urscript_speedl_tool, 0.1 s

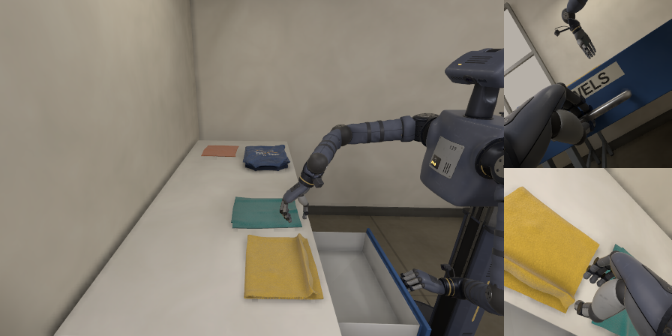R 168 566 904, 21 98 -1, -98 21 3, 40, tips 15 19 124, 21 74 125, 4 74 125, -12 74 122, -27 77 109. L 551 802 808, -77 62 17, 62 79 -5, 0, tips 15 -43 122, 22 -53 124, 4 -47 122, -12 -48 120, -28 -57 109. Base. Camera 1487, 0 38 93, 100 0 0

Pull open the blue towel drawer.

speedl(in_tool([0.000, 0.000, 0.000, 0.00, 0.00, 0.00]), a=5) # right
rq_move(149) # right
set_thumb([0.000, 0.000, 0.000]) # right
set_index([0.000, 0.000, 0.000]) # right
set_middle([0.000, 0.000, 0.000]) # right
set_ring([0.000, 0.000, 0.000]) # right
set_little([0.000, 0.000, 0.000]) # right
speedl(in_tool([0.005, 0.021, -0.019, 0.00, 0.00, 0.00]), a=5) # left
rq_move(255) # left
set_thumb([0.000, 0.000, 0.000]) # left
set_index([0.000, 0.000, 0.000]) # left
set_middle([0.000, 0.000, 0.000]) # left
set_ring([0.000, 0.000, 0.000]) # left
set_little([0.000, 0.000, 0.000]) # left
set_base([0.000, 0.000, 0.00])
